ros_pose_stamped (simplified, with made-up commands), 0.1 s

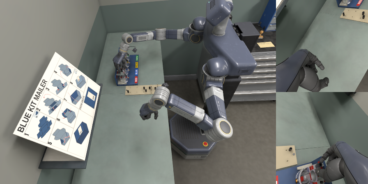R 646 -117 157, 1 1 -100, 68 73 2, 6, tips 16 32 125, 15 62 125, 7 44 74, -10 41 66, -22 40 59. L 419 372 241, -24 11 -96, -88 40 26, 12, tips 15 -27 124, 15 -65 125, 7 -43 74, -10 -40 66, -22 -39 60. Base. Camera 410 880 1074, 8 -64 -77, -100 -2 -9
right_pose: {position: {x: 0.6457, y: -0.1167, z: 0.1575}, orientation: {x: 0.367, y: 0.930, z: 0.007, w: 0.004}}
right_gripper: {position: 0.0057}
right_thumb: {thumb_x: 0.0157, thumb_y: 0.0323, thumb_z: 0.1246}
right_index: {index_x: 0.0153, index_y: 0.0625, index_z: 0.1253}
right_middle: {middle_x: 0.0067, middle_y: 0.0435, middle_z: 0.0741}
right_ring: {ring_x: -0.0096, ring_y: 0.0406, ring_z: 0.0663}
right_little: {little_x: -0.0215, little_y: 0.0399, little_z: 0.0594}
left_pose: {position: {x: 0.4190, y: 0.3723, z: 0.2413}, orientation: {x: 0.535, y: -0.834, z: -0.111, w: 0.073}}
left_gripper: {position: 0.0120}
left_thumb: {thumb_x: 0.0149, thumb_y: -0.0273, thumb_z: 0.1240}
left_index: {index_x: 0.0155, index_y: -0.0655, index_z: 0.1251}
left_middle: {middle_x: 0.0066, middle_y: -0.0432, middle_z: 0.0739}
left_ring: {ring_x: -0.0097, ring_y: -0.0402, ring_z: 0.0658}
left_little: {little_x: -0.0215, little_y: -0.0389, little_z: 0.0596}
base: {forward: 0.0000, left: 0.0000, turn_left: 0.000}

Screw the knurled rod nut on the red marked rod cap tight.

right_pose: {position: {x: 0.6458, y: -0.1167, z: 0.1575}, orientation: {x: 0.367, y: 0.930, z: 0.007, w: 0.004}}
right_thumb: {thumb_x: 0.0066, thumb_y: 0.0334, thumb_z: 0.1246}
right_index: {index_x: 0.0245, index_y: 0.0614, index_z: 0.1253}
right_middle: {middle_x: 0.0067, middle_y: 0.0435, middle_z: 0.0737}
right_ring: {ring_x: -0.0096, ring_y: 0.0406, ring_z: 0.0655}
right_little: {little_x: -0.0214, little_y: 0.0399, little_z: 0.0595}
left_pose: {position: {x: 0.4193, y: 0.3722, z: 0.2412}, orientation: {x: 0.535, y: -0.834, z: -0.111, w: 0.073}}
left_gripper: {position: 0.0117}
left_thumb: {thumb_x: 0.0147, thumb_y: -0.0272, thumb_z: 0.1240}
left_index: {index_x: 0.0145, index_y: -0.0656, index_z: 0.1248}
left_middle: {middle_x: 0.0065, middle_y: -0.0432, middle_z: 0.0739}
left_ring: {ring_x: -0.0098, ring_y: -0.0403, ring_z: 0.0659}
left_little: {little_x: -0.0213, little_y: -0.0388, little_z: 0.0596}
